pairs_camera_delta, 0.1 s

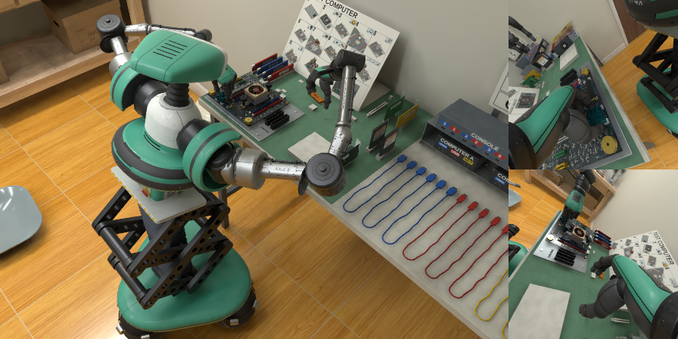R 204 -228 1467, 1 67 74, -44 -66 61, 70, tips 15 4 124, 23 89 125, 7 89 125, -10 41 67, -21 39 60. L -114 -266 1704, 2 67 74, -68 -53 51, 17, tips 16 -24 124, 16 -68 125, 6 -45 63, -11 -43 56, -22 -42 51. Base. Camera 1964, -1 -67 -74

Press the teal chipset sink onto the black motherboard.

R: position x=+1 y=-1 z=+2 rotation rx=-0.1 ry=-0.1 rz=+0.1 grip=+1 thumb thumb_x=+0 thumb_y=-1 thumb_z=+0 index index_x=+0 index_y=+1 index_z=+0 middle middle_x=+0 middle_y=+1 middle_z=+0 ring ring_x=+0 ring_y=+0 ring_z=-1 little little_x=+0 little_y=+0 little_z=+0 | L: position x=+0 y=+8 z=+9 rotation rx=-0.5 ry=+0.1 rz=+0.3 grip=-15 thumb thumb_x=+2 thumb_y=-32 thumb_z=-11 index index_x=+4 index_y=+30 index_z=-12 middle middle_x=+0 middle_y=+0 middle_z=+0 ring ring_x=+0 ring_y=+0 ring_z=+0 little little_x=+0 little_y=+0 little_z=+0 | base forward=+0 left=+0 turn_left=+0.0
